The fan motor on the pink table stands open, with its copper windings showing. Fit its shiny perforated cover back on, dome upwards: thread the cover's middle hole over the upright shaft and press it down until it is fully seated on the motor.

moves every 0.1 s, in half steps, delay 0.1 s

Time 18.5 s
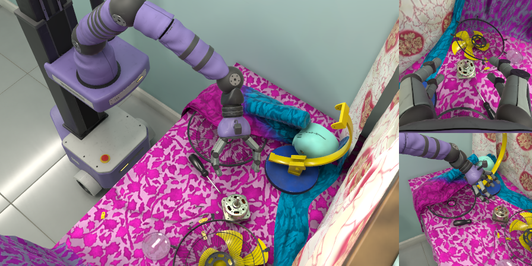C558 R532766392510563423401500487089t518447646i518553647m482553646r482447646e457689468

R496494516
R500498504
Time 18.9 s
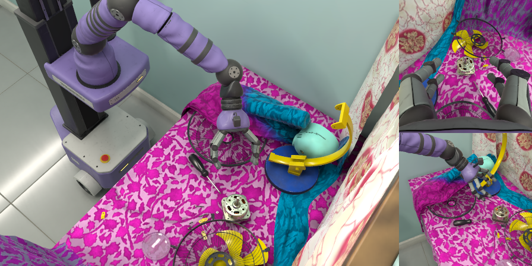C558 R532765394510563423401500487089t518447646i518553647m482553646r482447646e456688469

hold
hold
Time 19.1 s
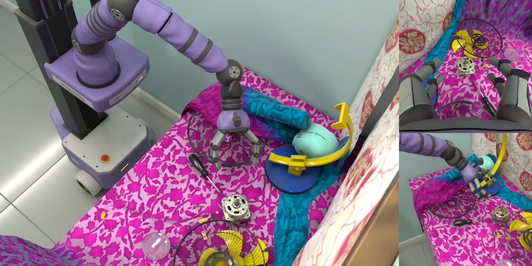C558 R532765394510563423401500487089t518447646i518553647m482553646r482447646e456688469

hold
hold
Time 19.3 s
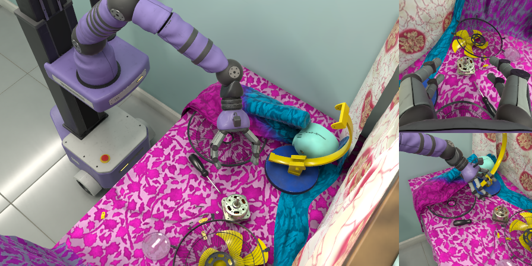C558 R532765394510563423401500487089t518447646i518553647m482553646r482447646e456689469

hold
hold
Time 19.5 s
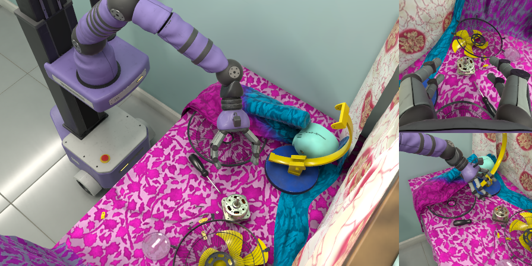C558 R532765394510563423401500487089t518447646i518553647m482553646r482447646e456689469

done
